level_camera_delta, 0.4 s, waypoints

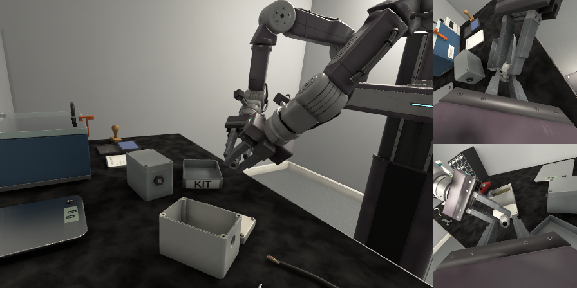R 65 205 615, -25 45 -85, -92 16 36, 40. L 59 218 583, -49 70 52, 84 55 4, 25. Camera 1176, 2 28 96, 100 -6 0

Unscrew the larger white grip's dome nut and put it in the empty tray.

R500500499476542422500 L500500500500500500475
